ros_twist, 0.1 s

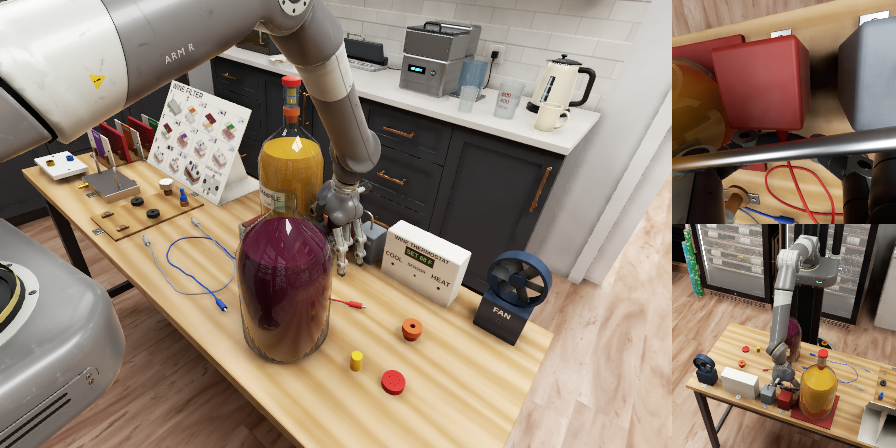R 719 34 43, 8 24 -97, -29 -92 -25, 2, tips 0 -15 158, 30 95 176, 0 11 161, -30 95 176. Base. Camera 53 -359 610, 72 40 -56, 52 -85 6

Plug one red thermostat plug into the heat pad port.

twist: {linear: {x: 0.000, y: 0.000, z: 0.000}, angular: {x: 0.00, y: 0.00, z: 0.00}}
gripper: {position: 0.000}
thumb: {thumb_x: 0.000, thumb_y: -0.080, thumb_z: 0.050}
index: {index_x: 0.000, index_y: 0.110, index_z: -0.070}
middle: {middle_x: 0.000, middle_y: 0.120, middle_z: 0.080}
ring: {ring_x: 0.000, ring_y: 0.070, ring_z: -0.030}
cmd_vel: {linear: {x: 0.000, y: 0.000}, angular: {z: 0.00}}
